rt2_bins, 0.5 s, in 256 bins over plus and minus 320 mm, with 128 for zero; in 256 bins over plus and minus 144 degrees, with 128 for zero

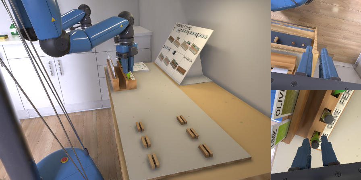R 432 -148 100, 0 0 -100, 98 21 0, 25. L 404 265 134, 0 -1 -100, 37 93 -1, 19. Base. Camera -3 -861 387, 50 75 -43, 83 -56 -3

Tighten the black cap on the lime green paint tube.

0 128 128 128 128 128 185 188 128 128 128 128 128 128 204 128 128 128
